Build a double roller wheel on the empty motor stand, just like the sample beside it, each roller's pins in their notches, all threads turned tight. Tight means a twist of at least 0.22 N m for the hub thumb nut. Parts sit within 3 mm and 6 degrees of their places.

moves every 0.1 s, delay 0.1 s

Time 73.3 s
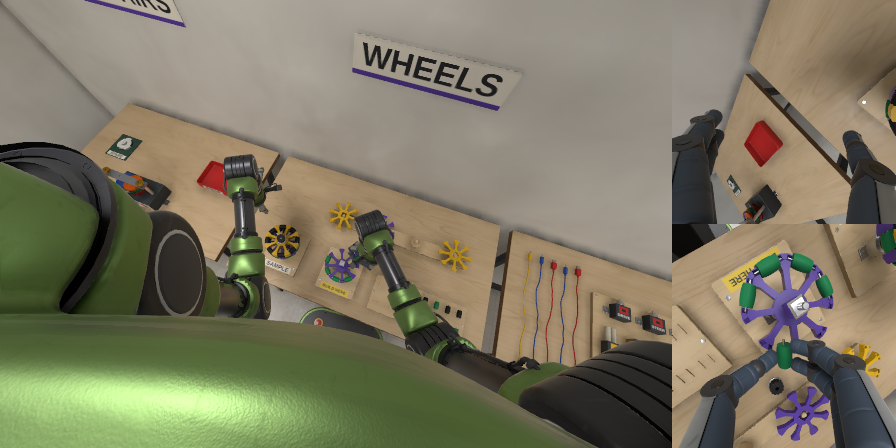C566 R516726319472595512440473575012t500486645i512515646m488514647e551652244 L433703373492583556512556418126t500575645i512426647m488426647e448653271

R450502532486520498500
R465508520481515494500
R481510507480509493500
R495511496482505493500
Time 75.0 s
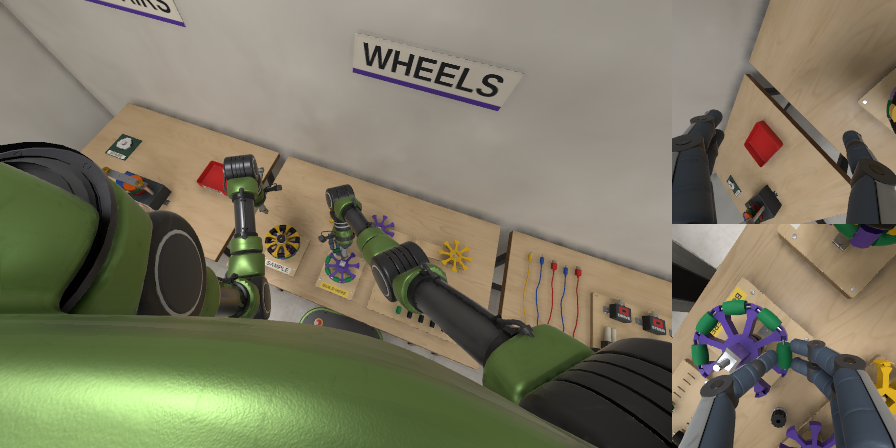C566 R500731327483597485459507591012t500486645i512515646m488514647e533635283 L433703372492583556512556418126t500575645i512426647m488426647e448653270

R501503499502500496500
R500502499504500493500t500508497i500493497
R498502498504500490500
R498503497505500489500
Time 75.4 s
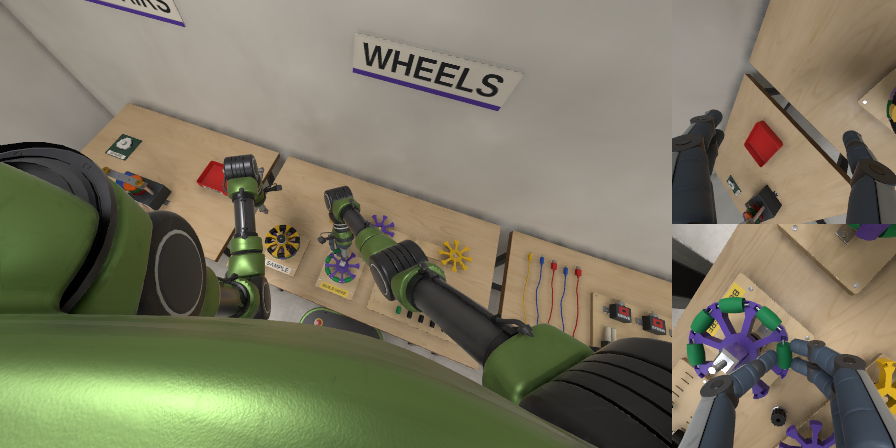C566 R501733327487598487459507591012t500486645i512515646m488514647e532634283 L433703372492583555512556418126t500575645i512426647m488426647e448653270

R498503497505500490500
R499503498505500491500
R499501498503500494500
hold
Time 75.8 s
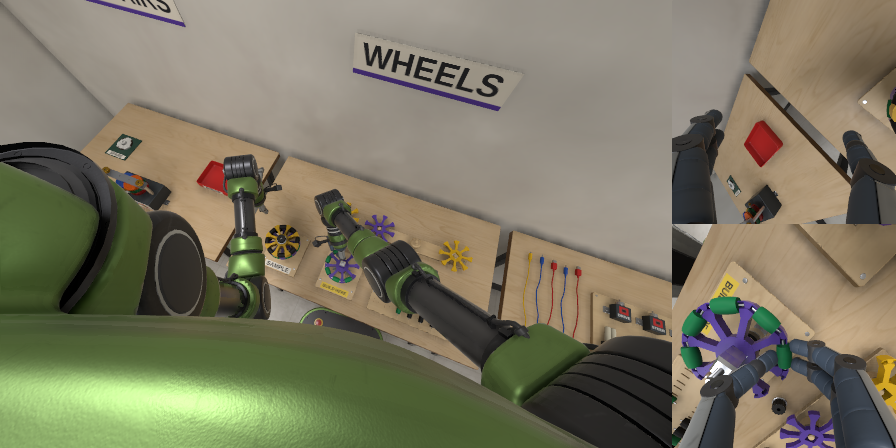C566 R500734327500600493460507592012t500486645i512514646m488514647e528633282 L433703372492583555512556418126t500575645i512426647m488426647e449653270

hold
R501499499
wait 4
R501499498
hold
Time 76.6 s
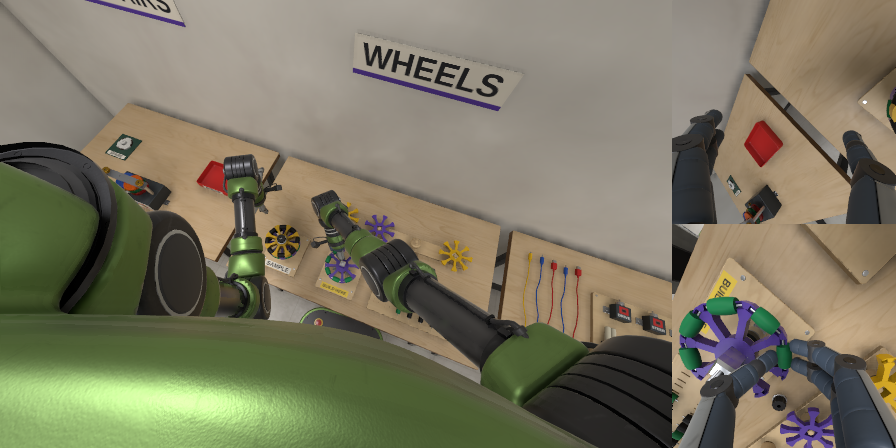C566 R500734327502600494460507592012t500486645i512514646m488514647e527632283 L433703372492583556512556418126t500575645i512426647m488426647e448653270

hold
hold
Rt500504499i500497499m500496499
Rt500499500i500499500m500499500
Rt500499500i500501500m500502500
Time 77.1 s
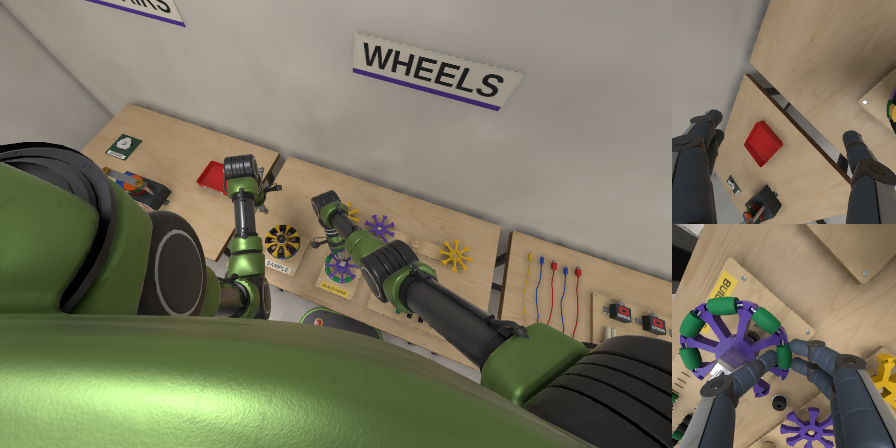C566 R500734326502600494460507592012t500485645i512515646m488514647e527633282 L433703372492583555512556418126t500575645i512426647m488426647e448653270

Rt500498500i500503500m500503500
Rt500498500i500503500m500503500
R501499499
Rt500498500m500502500
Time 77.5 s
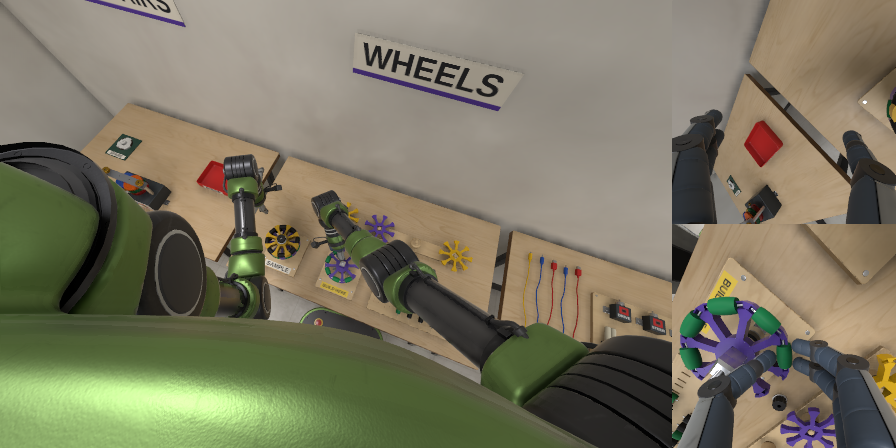C566 R500734326502600494460507592018t500482646i512518646m488517647e527633282 L433703372492583555512556418126t500575645i512426647m488426647e448653270

hold
R501497499502500501500
R501491498507500503500
R502486496511499505500
R504481493516499507500
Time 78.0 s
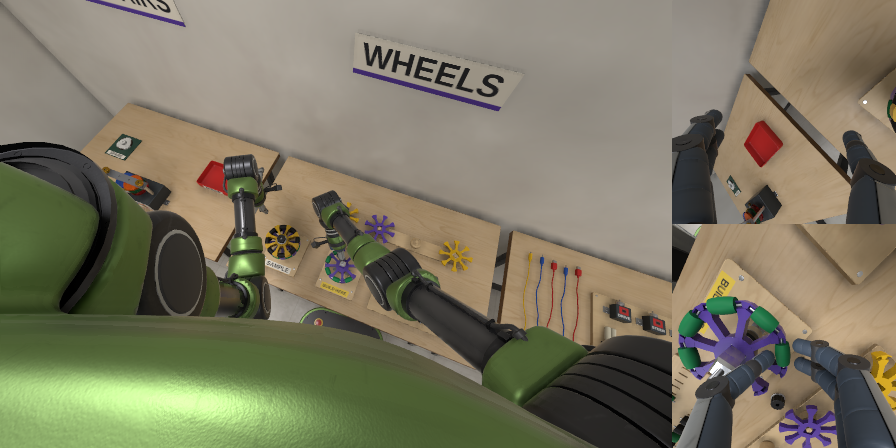C566 R500733326500600498460502592020t500481646i512518646m488518647e529636278 L434703372492583555512556418126t500575645i512426647m488426647e449653270

R507477492520498509500
R512473487522496510500
R519468481522493511500
R530469473518490509500
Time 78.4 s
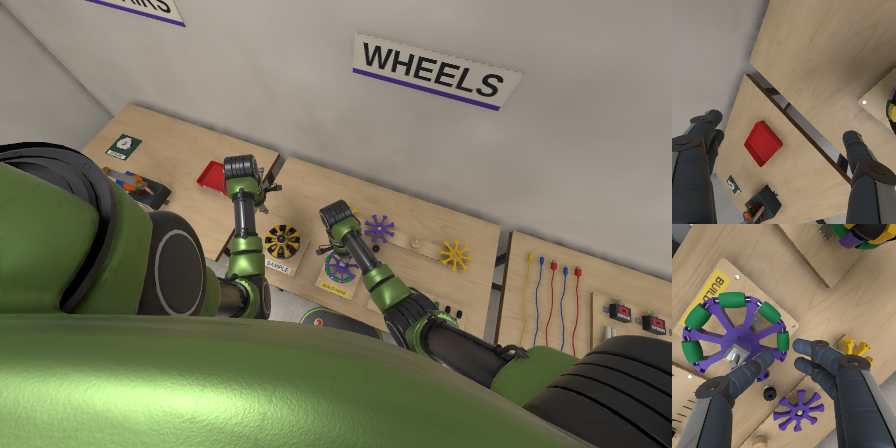C566 R502724324489597521458477588020t500481646i512518646m488518647e541648258 L433703372492583556512556418126t500575645i512426647m488426647e448653270

R540474464511485506500
R548483457505482503500
R552492454502480501500
R553502453499480499500
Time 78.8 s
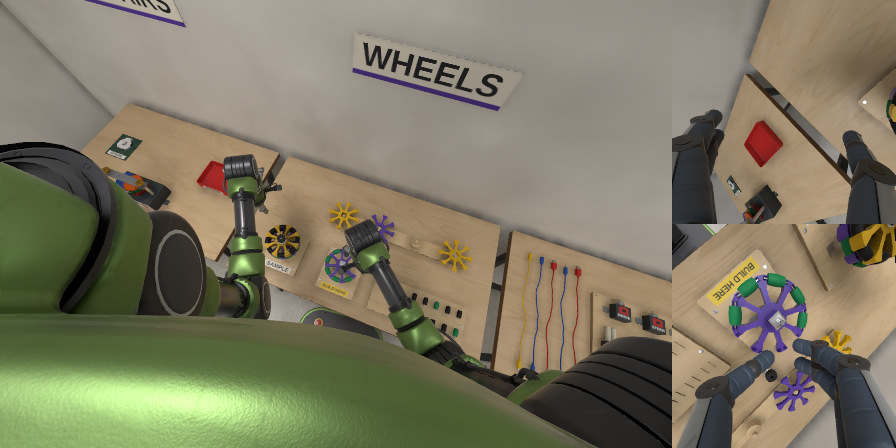C566 R516716313477593530446463575020t500481646i512518646m488518647e555653234 L433703373492583556512556418126t500575645i512426647m488426647e448653271

R552511454497480496500
R549519456494480492500
R547526457492481489500
R544532460490482485500
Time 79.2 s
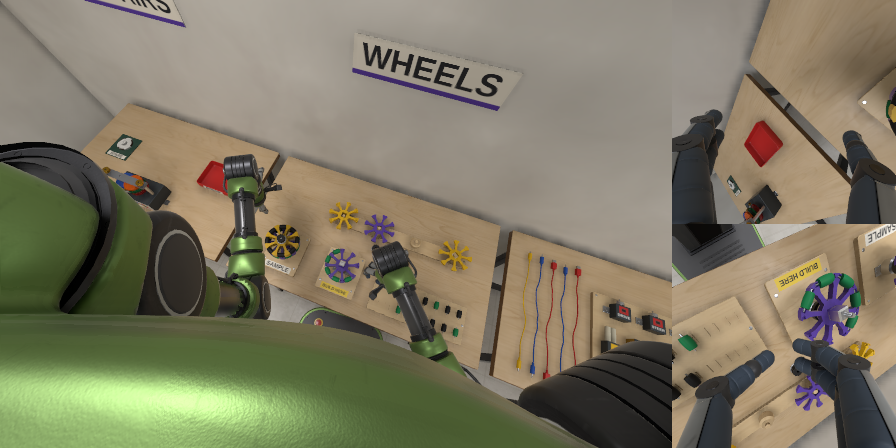C566 R533720297476595520427469561020t500481646i512518646m488518647e561652216 L433703373492583556512556418126t500575645i512426647m488426647e448653271

R542537461488483482500
R540539463488484480500
R538539465489485480500
R531536470492487484500
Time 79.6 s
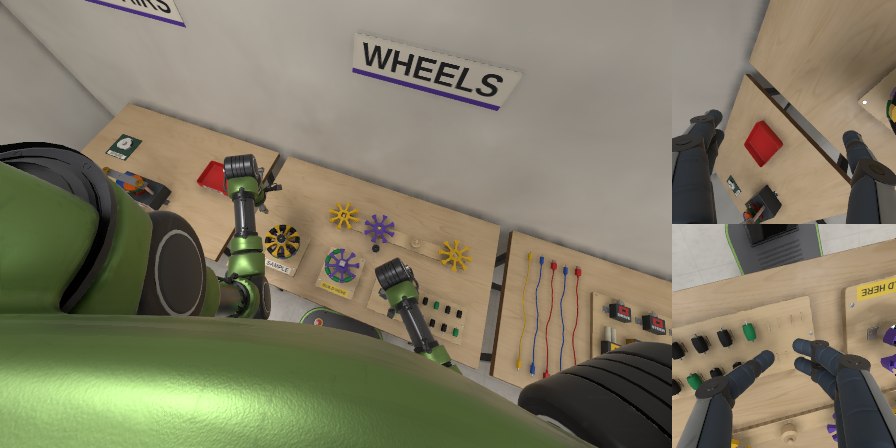C566 R549733283494600503412493547020t500481646i512518646m488518647e562651211 L433703373492583555512556418126t500575645i512426647m488426647e448653271

R521531479496491489500
R511523488
R504513495500498498500
hold
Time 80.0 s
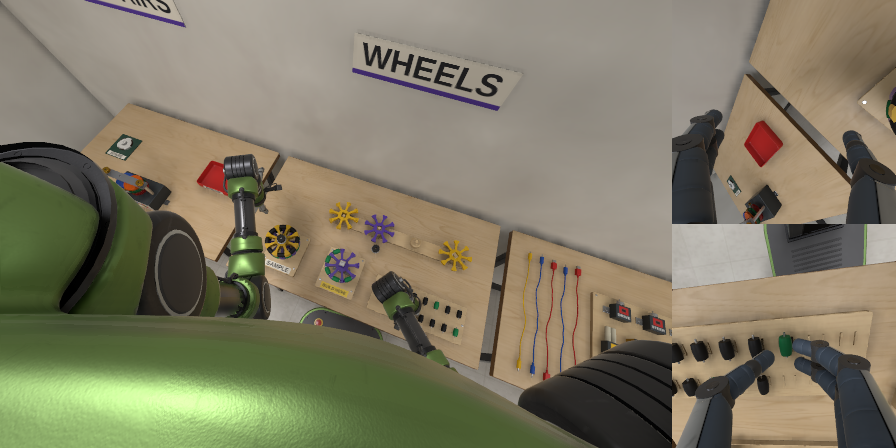C566 R556744276506600497408507538020t500481646i512518646m488518647e563651212 L433703373492583556512556418126t500575645i512426647m488426647e448653271

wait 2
R500499499
hold
R500502499t500498500i500503500m500502500
R500508500500499500500
R500513500t500498500
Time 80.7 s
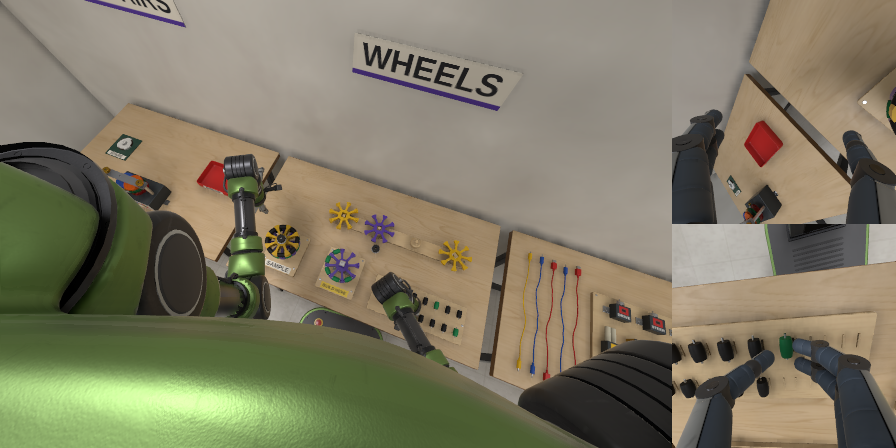C566 R556745276506600497407507537021t500481646i512518646m488519647e563651212 L433703373492583556512556418126t500575645i512426647m488426647e448653271

R500515500
R500512499
hold
hold
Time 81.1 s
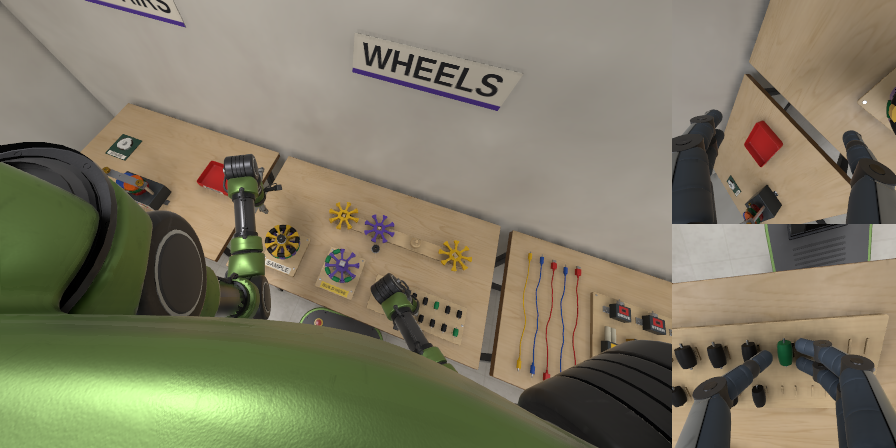C566 R556749276506600497407507536025t500479646i512521646m488520647e562651214 L433703373492583555512556418126t500575645i512426647m488426647e448653271

hold
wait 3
R499500500
hold
hold
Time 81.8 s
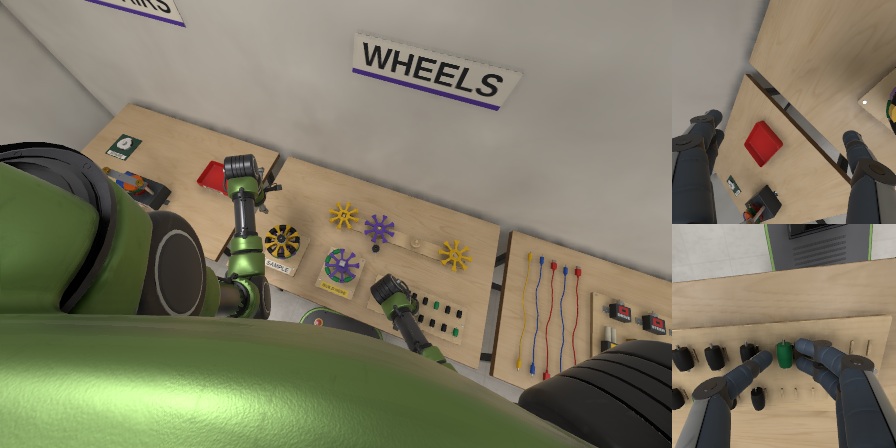C566 R556750276506600497407507536025t500479646i512521646m488520647e562651214 L433703373492583555512556418126t500575645i512426647m488426647e448653271

R500500499
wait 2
Rt500506500i500495500m500494500
hold
Rm500494499
Rt500506500i500495500m500493499
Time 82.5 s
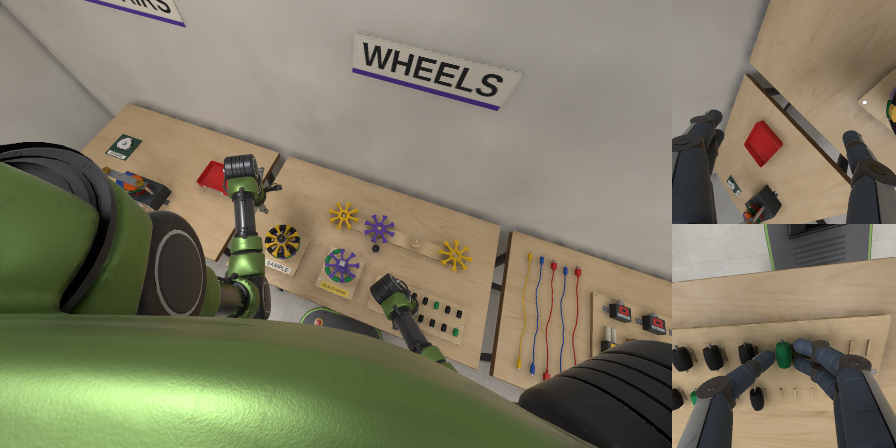C566 R556750276506600497407507536018t500483646i512518647m488516647e562651215 L433703373492583555512556418126t500575645i512426647m488426647e448653271

Rt500506500i500495500
Rt500502500i500499500m500499500
Rt500505498i500498499m500497499
Rt500508496i500496498m500494497
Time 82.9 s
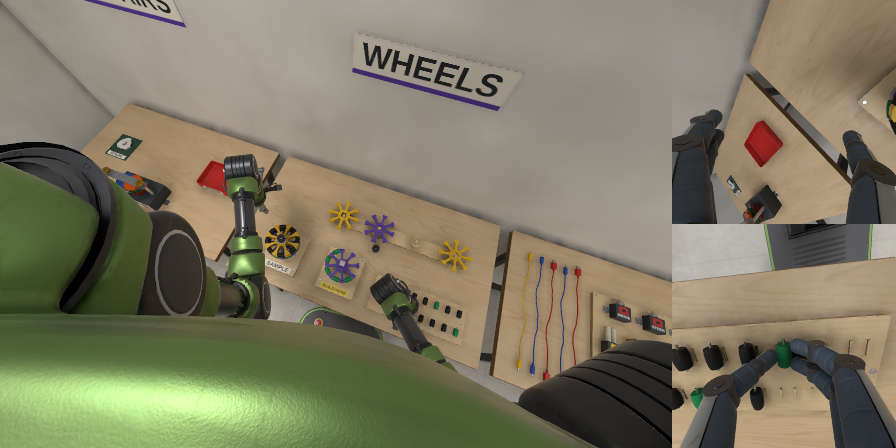C566 R556750277506600497407507536013t500485647i512515647m488514647e562651215 L433703373492583556512556418126t500575645i512426647m488426647e448653271

Rt500510495i500493497m500492496
Rt500509496m500492497
R499493501500501500500
R496481503501503500500
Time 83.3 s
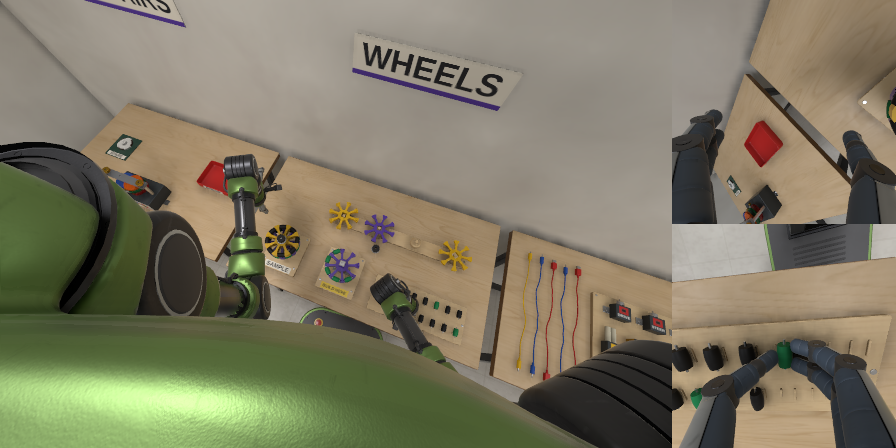C566 R556750276506600497407507536011t500486645i512515646m488514647e562651215 L433703373492583555512556418126t500575645i512426647m488426647e448653271

R490473510502510501500
R480472520505520504500
R473476529508528507500
R469479533512532509500
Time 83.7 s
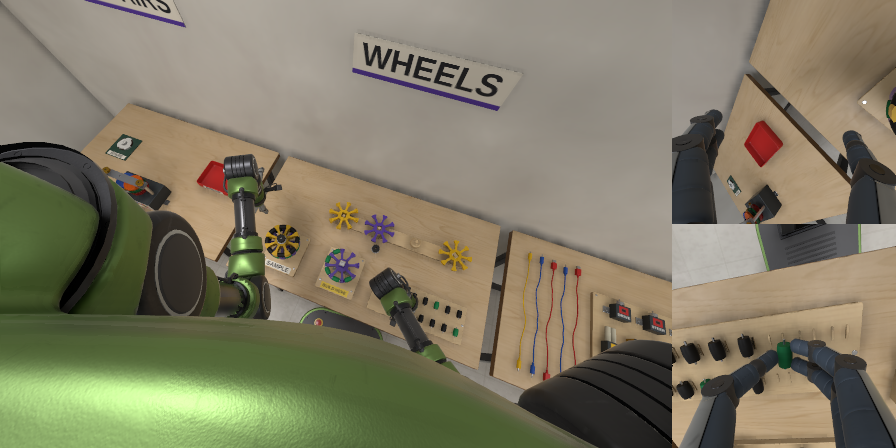C566 R553743280505600499412505546011t500486645i512515646m488514647e562652215 L433703373492583556512556418126t500575645i512426647m488426647e448653271

R469480533514533510500
R468480533515534509500
R467480533514535506500
R465479535513536503500
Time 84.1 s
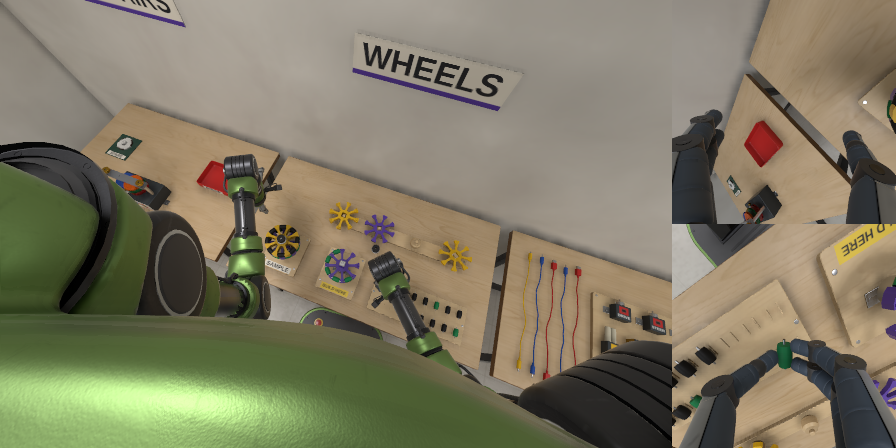C566 R542735292497599515437486576011t500486645i512515646m488514647e560652219 L433703373492583555512556418126t500575645i512426647m488426647e448653271

R464479537511536501500
R464480538508537499500
R463483539505538497500
R462486539502538496500
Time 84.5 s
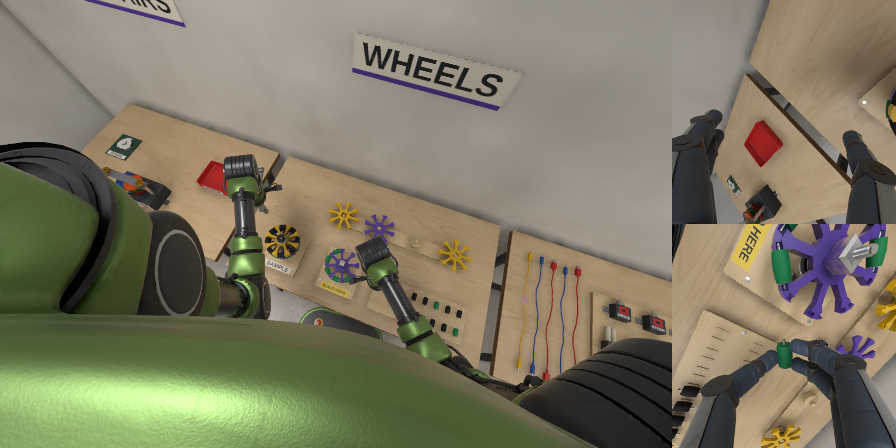C566 R529728306505596529475473593011t500486645i512515646m488514647e557653229 L433703373492583556512556418126t500575645i512426647m488426647e448653271

R463492538497537496500
R466498537491535497500
R471503533484531500500
R478506527478524504500
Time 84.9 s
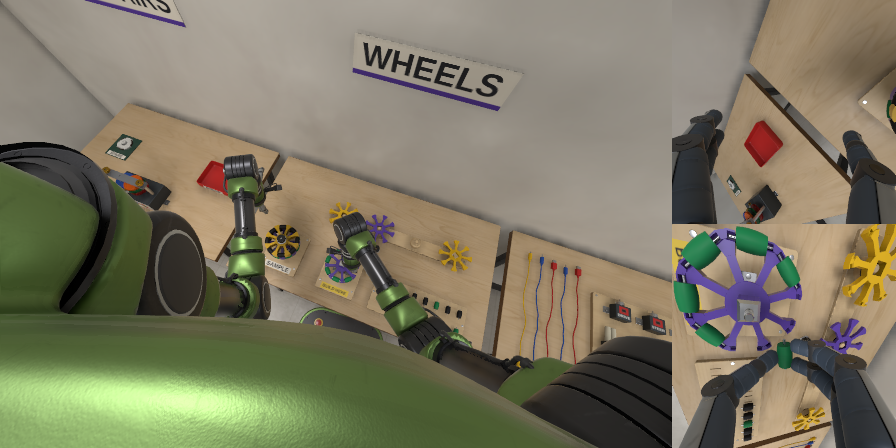C566 R517725319522595520517476595011t500486645i512515646m488514647e547651249 L433703373492583555512556418126t500575645i512426647m488426647e448653271

R486509519476517507500
R494512511478509508500
R499511504485504506500
R501507499492501504500
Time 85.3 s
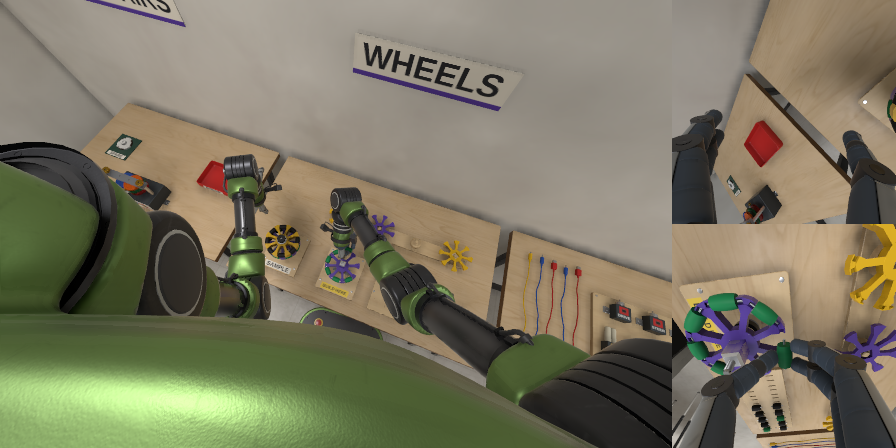C566 R510728327518598489540503591011t500486645i512515646m488514647e538640275 L433703372492583555512556418126t500575645i512426647m488426647e449653270

R501502497
hold
hold
hold
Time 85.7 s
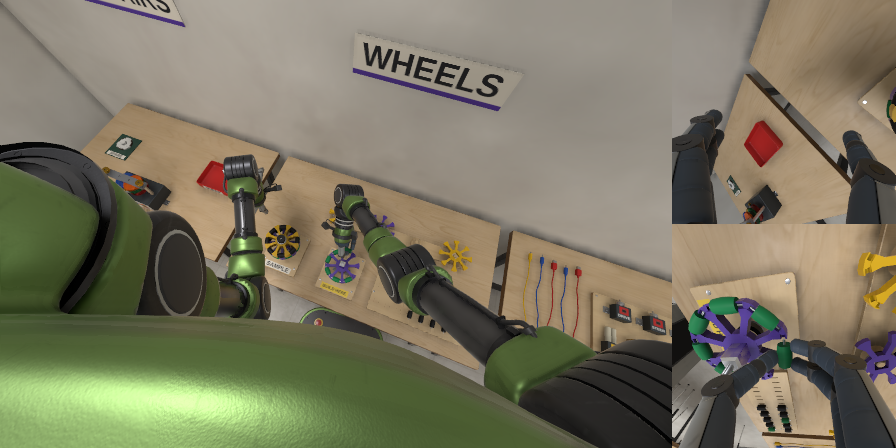C566 R510730327515597482541511591011t500486645i512515646m488514647e536636282 L433703372492583555512556418126t500575645i512426647m488426647e448653270

hold
hold
R501500498500498500500
R501501498500496500500
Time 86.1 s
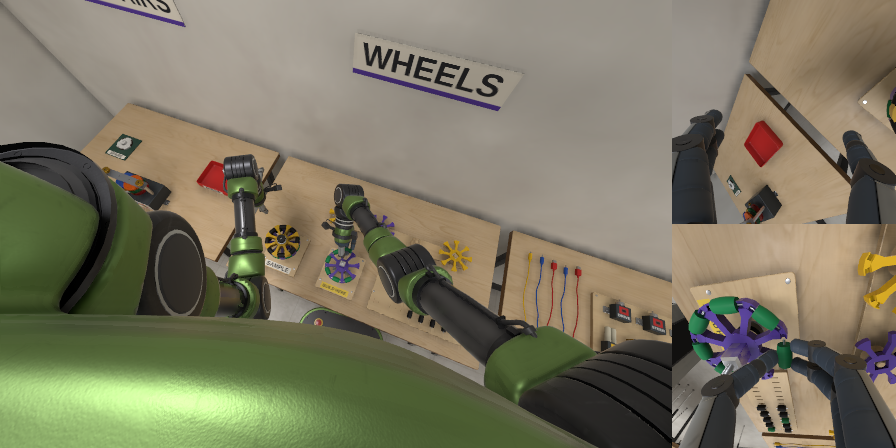C566 R510730327515597482541511591011t500486645i512515646m488514647e536636282 L433703372492583555512556418126t500575645i512426647m488426647e448653270

R501502497501496500500
R500503498
R500503498
R499503499500500501500
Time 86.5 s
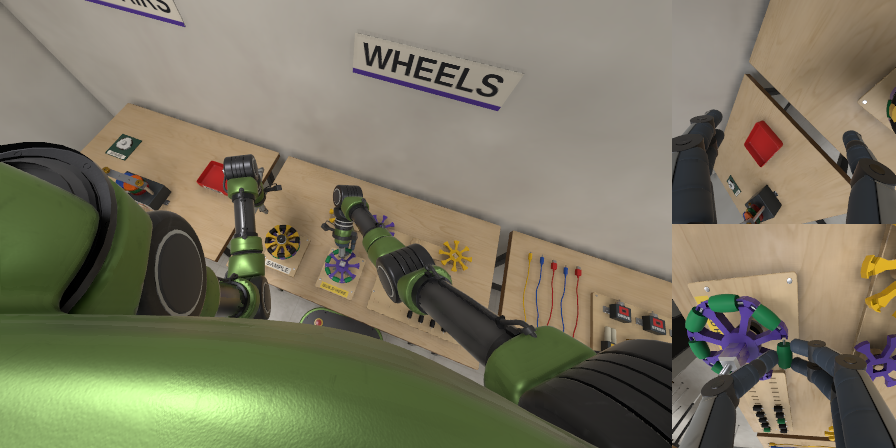C566 R510731326515597483537510592011t500486645i512515646m488514647e536636282 L433703372492583556512556418126t500575645i512426647m488426647e448653270

R500503499501500504500
R502503499503500507500
R504503498504500510500
R504503497505500511500
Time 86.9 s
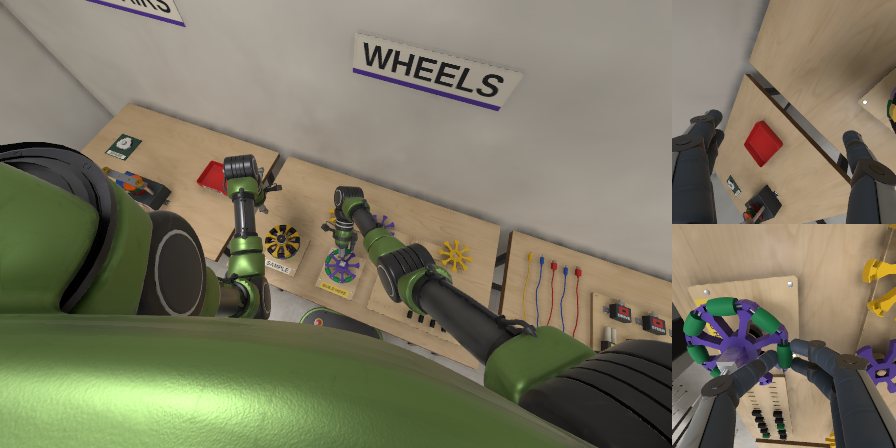C566 R510733326512598484537510592011t500486645i512515646m488514647e537636281 L433703372492583555512556418126t500575645i512426647m488426647e448653270

R504503497504500511500
R503503497504500510500
R502502499
hold
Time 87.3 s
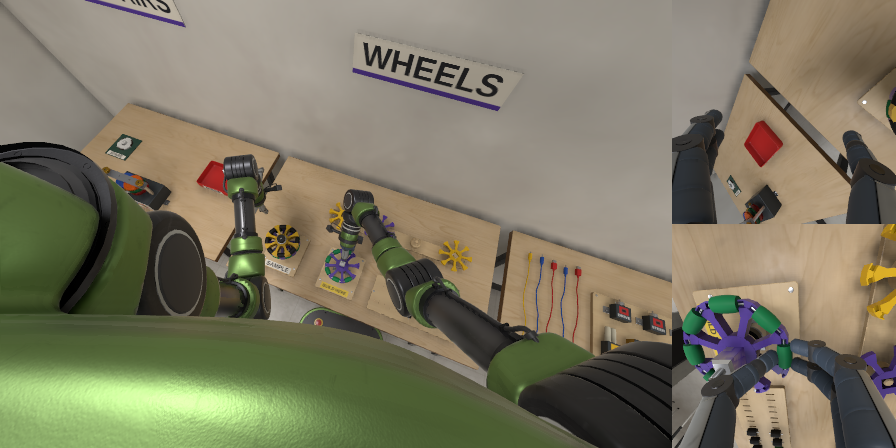C566 R511734326499599489536510593011t500486645i512515646m488514647e541641275 L433703372492583556512556418126t500575645i512426647m488426647e448653270

R500500500501500501500
hold
hold
R501499499
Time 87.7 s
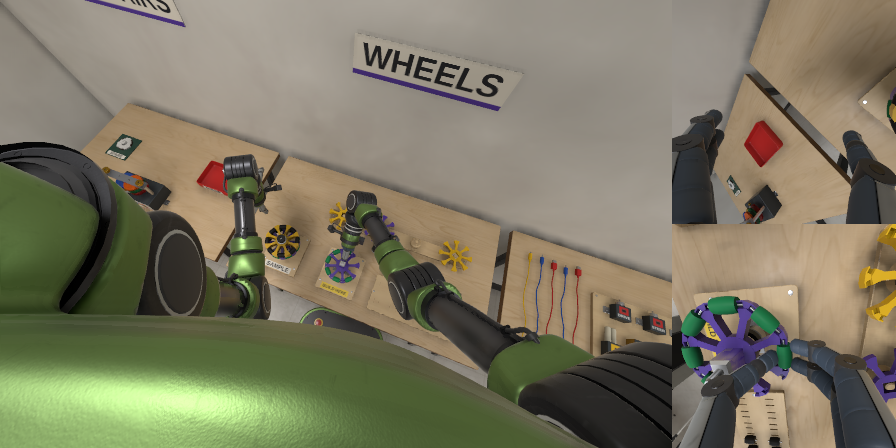C566 R511734326496599491535510593011t500486645i512515646m488514647e542642274 L433703372492583555512556418126t500575645i512426647m488426647e448653270

Rt500506498i500495499m500494498
Rt500502499i500498499m500498499
Rt500499500i500501500m500501500
Rt500498500i500502500m500502500
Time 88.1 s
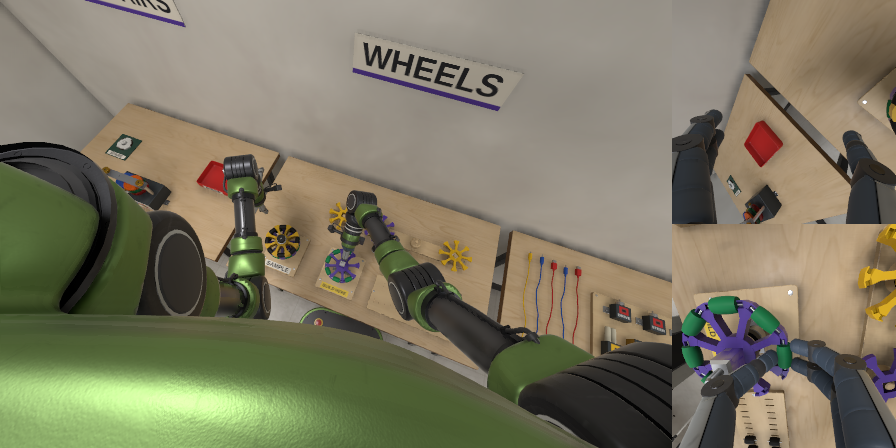C566 R511734326496599491535510593012t500485646i512515646m488514647e542642274 L433703372492583556512556418126t500575645i512426647m488426647e448653270

Rt500497500i500504500m500504500
hold
Ri500501500
Rt500499500
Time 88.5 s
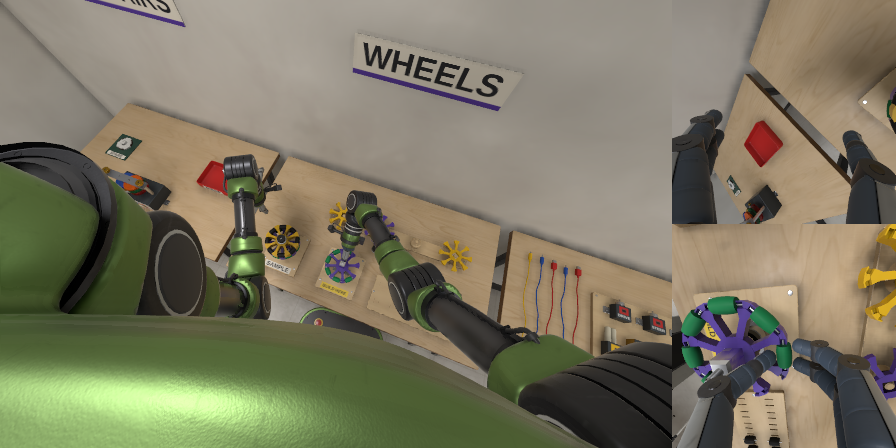C566 R511734326496600491535510593019t500482646i512518646m488517647e542642274 L433703372492583555512556418126t500575645i512426647m488426647e448653270

R501498498t500499500
R502489497503500499500
R507481493505503498500
R522480481506510498500
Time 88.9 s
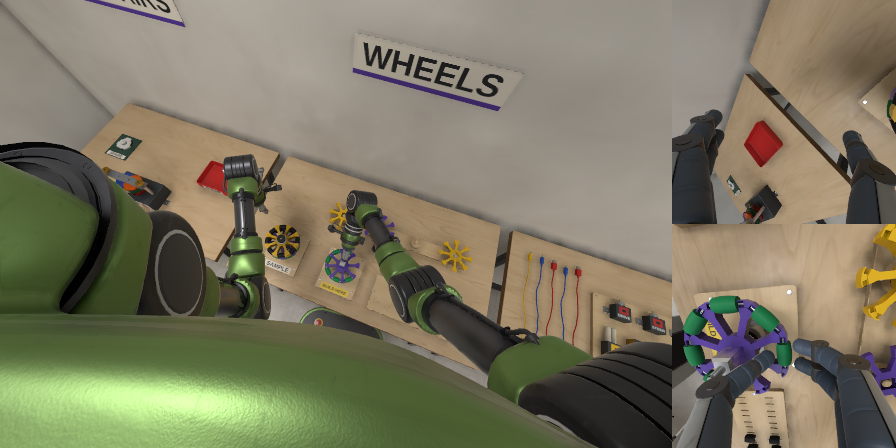C566 R511732326497600493536508593020t500481646i512518646m488518647e543643272 L433703372492583555512556418126t500575645i512426647m488426647e448653270

R540486469504519498500
R554494459501525499500
R559499455499528501500
R560503455497529502500
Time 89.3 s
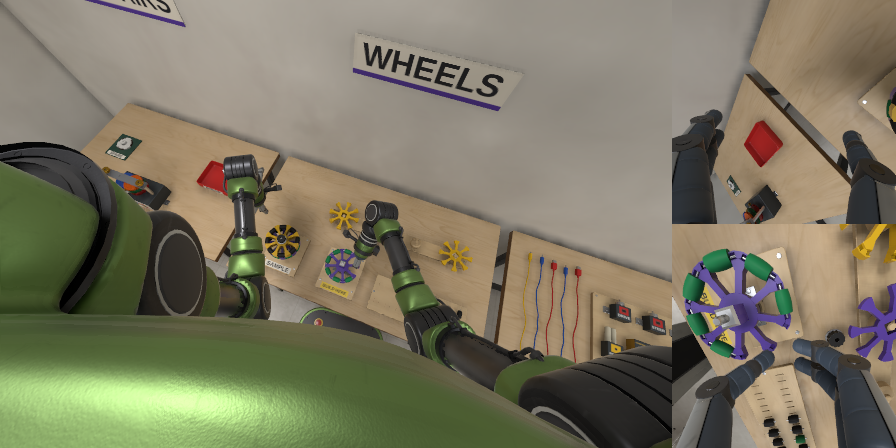C566 R525728316498600497556504583020t500481646i512518646m488518647e551651253 L433703372492583556512556418126t500575645i512426647m488426647e448653270

R559505456497529503500
R559507456497528502500
R558509455498528501500
R558510455499528500500
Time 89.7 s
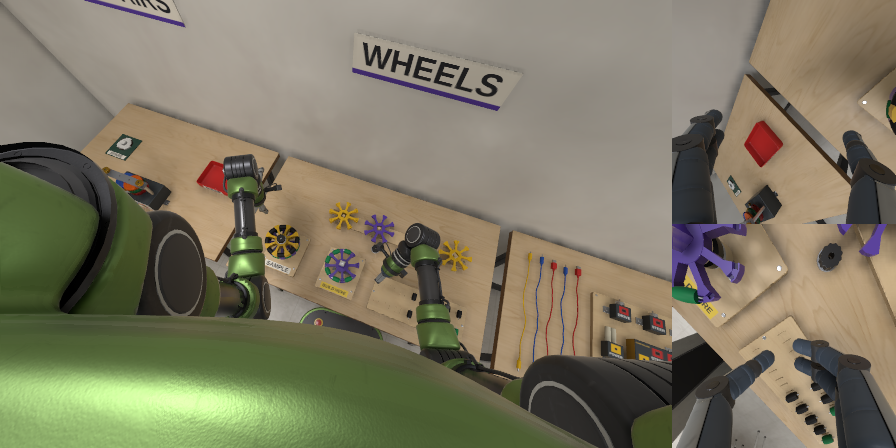C566 R545730301492600495581509559020t500481646i512518646m488518647e556653233 L433703373492583556512556418126t500575645i512426647m488426647e448653271

R558511455500528499500
R558511456500528499500
R558511456500528498500
R559511456500528498500
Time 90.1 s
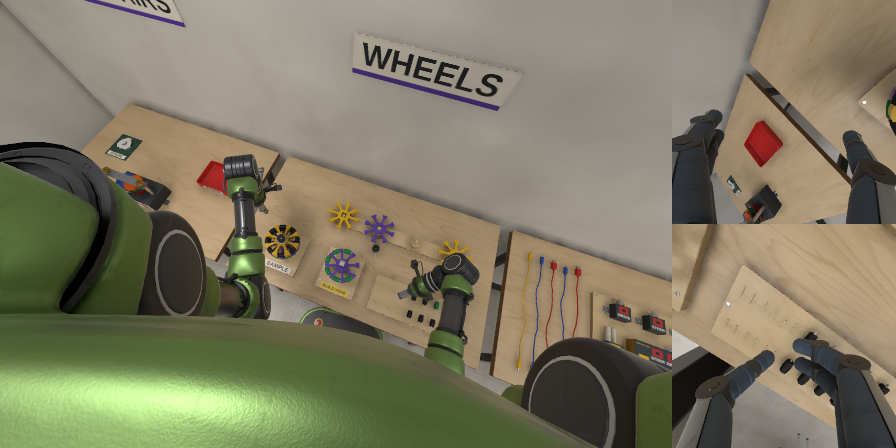C566 R566733286490600498596510528020t500481646i512518646m488518647e550652220 L433703373492583556512556418126t500575645i512426647m488426647e448653271

R559511456499528498500
R559511456499528498500
R558511456499528498500
R557511456499527498500
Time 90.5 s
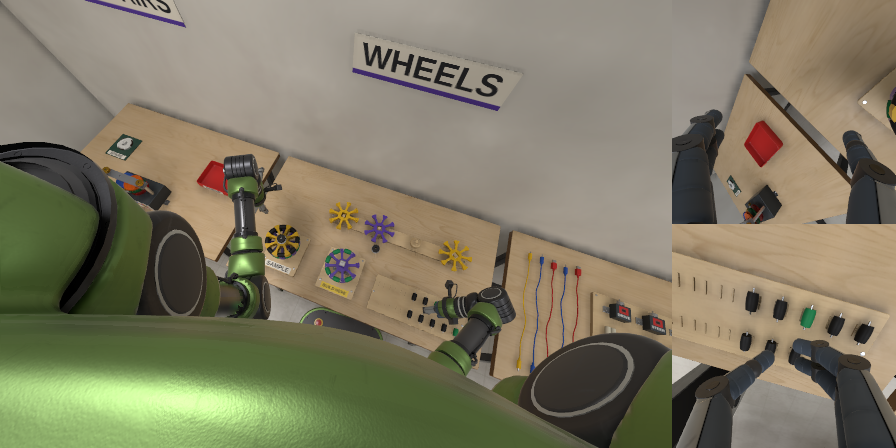C566 R586737271491600501599509493020t500481646i512518646m488518647e543652222 L433703373492583556512556418126t500575645i512426647m488426647e448653271

R554512459499525498500
R542515468499519499500
R528517479499512499500
R514513490499506499500
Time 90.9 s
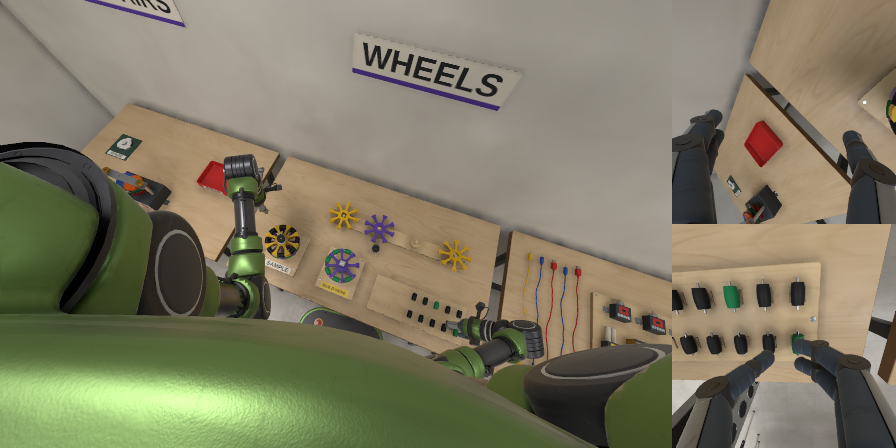C566 R603742258492600503594508466020t500481646i512518646m488518647e546653229 L433703373492583556512556418126t500575645i512426647m488426647e448653271

R505507496
hold
hold
hold
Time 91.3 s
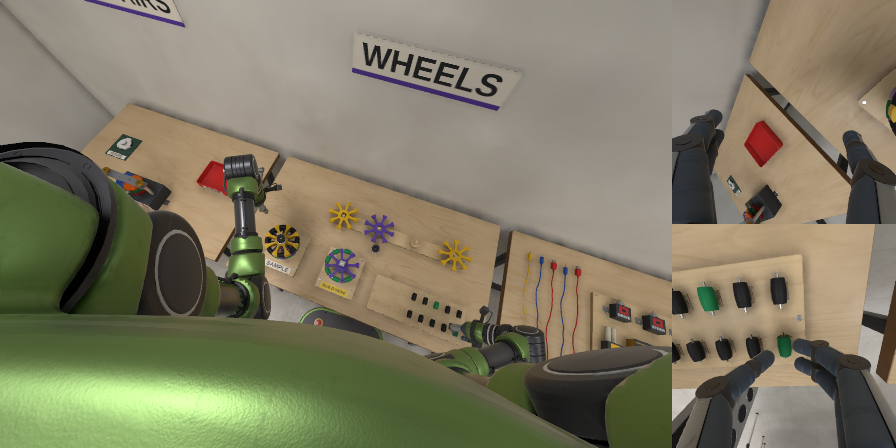C566 R605744257493600503592507462020t500481646i512518646m488518647e549653230 L433703373492583556512556418126t500575645i512426647m488426647e448653271

R500504500500497500500t500497500i500502500m500502500
R500509501500494500500
R500514501t500498500i500502500
R500515500500497500500
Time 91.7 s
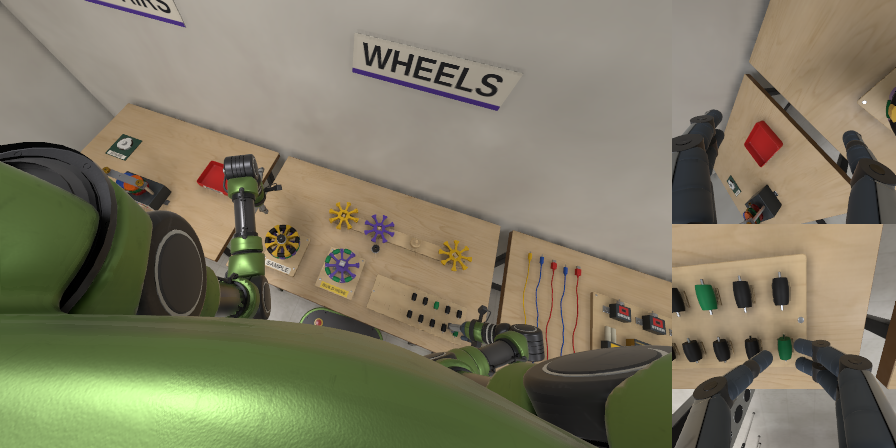C566 R605746257493600502594507466024t500479646i512519646m488520647e551653231 L433703373492583556512556418126t500575645i512426647m488426647e448653271

R500511500
hold
hold
R500500499
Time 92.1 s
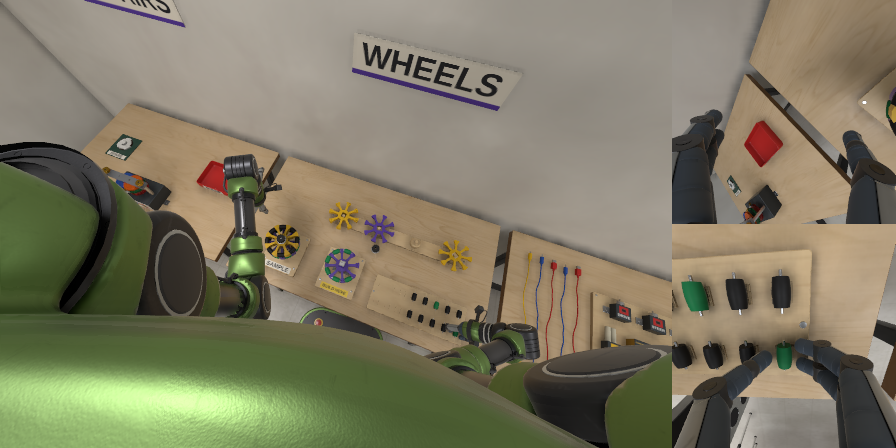C566 R605750257493600502594507468025t500478646i512520646m488520647e553653231 L433703373492583556512556418126t500575645i512426647m488426647e448653271

hold
Rt500505500i500496500m500495500
Rt500506500i500495500m500494500
Rt500506500m500494500
Rt500506500i500495500m500494500
Rt500503500i500495500m500494500
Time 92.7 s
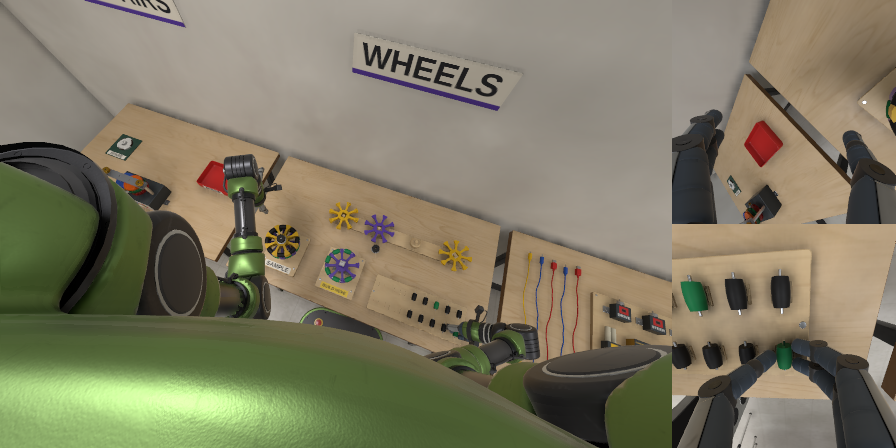C566 R605750257493600502594507468015t500484646i512516646m488515647e553653231 L433703373492583556512556418126t500575645i512426647m488426647e448653271

Rt500502499i500499500m500498499
Rt500506498i500497499m500496498
Rt500509496i500495498m500494497
R499498500t500510496i500494497m500493497
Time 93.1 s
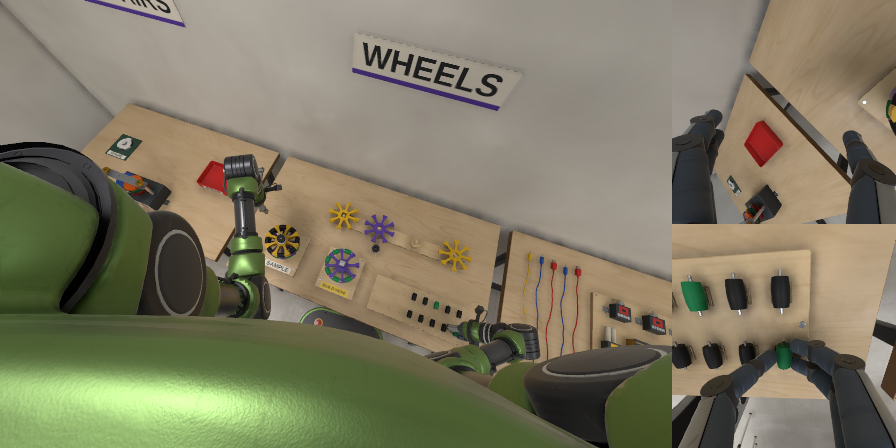C566 R605750257493600502594507468013t500484646i512515647m488514647e553653231 L433703373492583556512556418126t500575645i512426647m488426647e448653271

R496488502500499500500t500510496i500493497m500492497
R491478506500498500500
R475476517499494501500
R459480529497490501500
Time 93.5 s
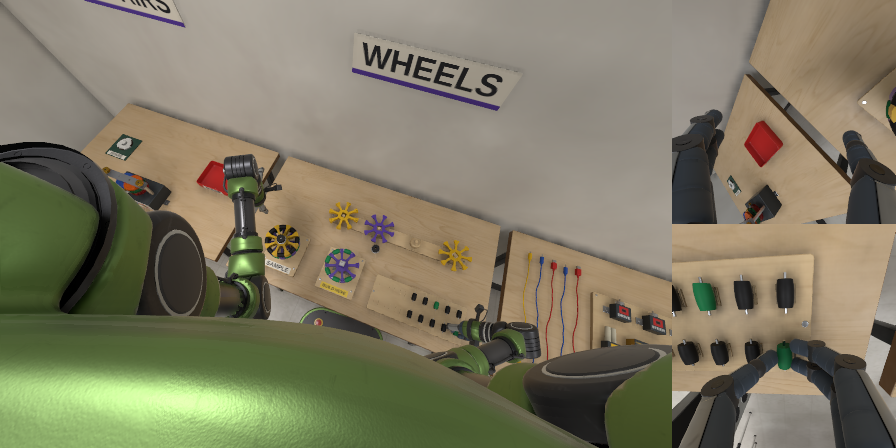C566 R604747258493600502595507469012t500486646i512515646m488514647e550653230 L433703373492583556512556418126t500575645i512426647m488426647e448653271

R445485538496487502500
R441486542496486502500
R440487543497486502500
R440488543497486502500
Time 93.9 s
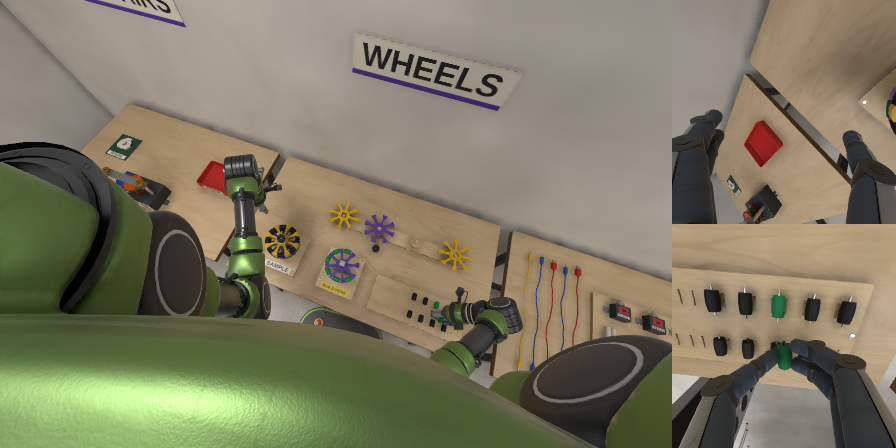C566 R588740270492600496598507482012t500486646i512515646m488514647e544652224 L433703373492583556512556418126t500575645i512426647m488426647e448653271

R440488542497486502500
R439488543497486502500
R439488543497486502500
R439488544497486502500
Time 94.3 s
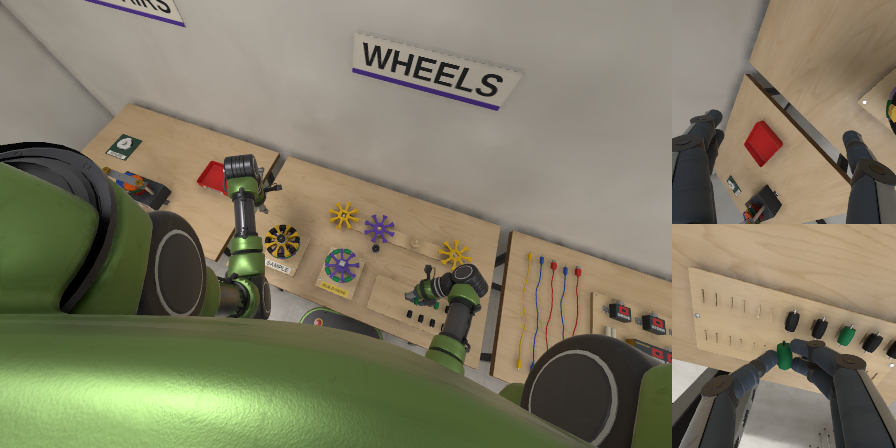C566 R567736285492599490600508499012t500486645i512515646m488514647e549652220 L433703373492583556512556418126t500575645i512426647m488426647e448653271

R439488544497486502500
R439487544497486501500
R439487544497486501500
R440487543496486501500
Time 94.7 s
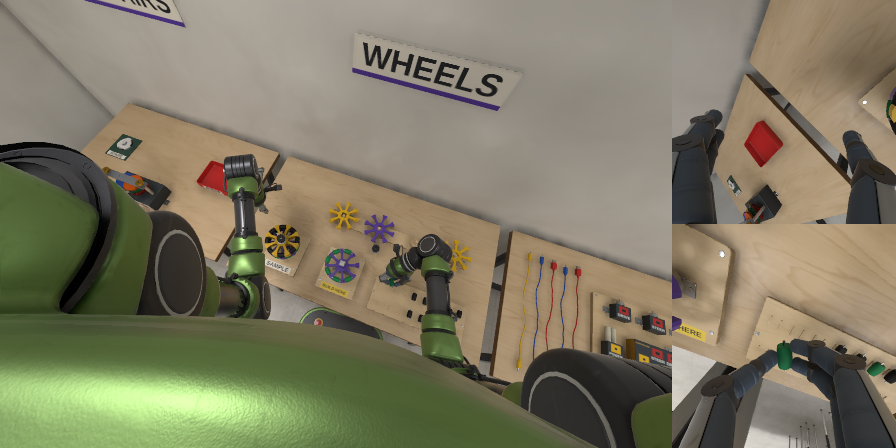C566 R546732300494598484598509515012t500486645i512515646m488514647e555653230 L433703373492583555512556418126t500575645i512426647m488426647e448653271

R440488543496486501500
R444489540497487501500
R457498531498490501500
R472507520499494500500
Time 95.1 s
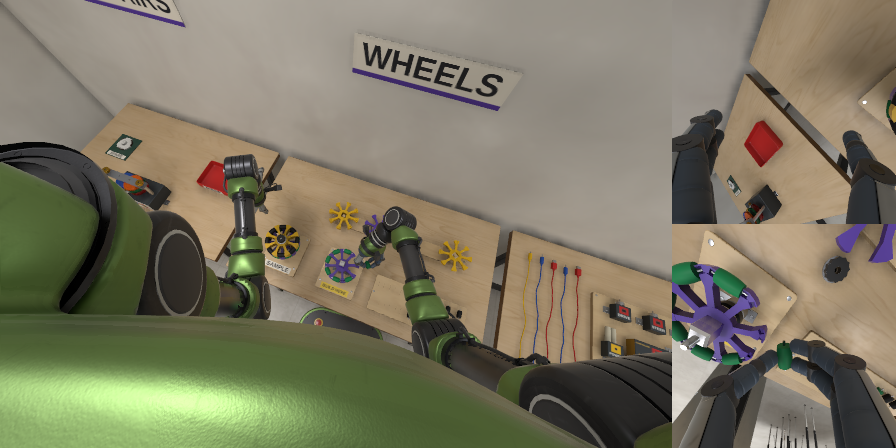C566 R525728315497598478594510532012t500486645i512515646m488514647e553651250 L433703372492583555512556418126t500575645i512426647m488426647e448653270

R487509509
R496505503500499501500
R500501499
hold
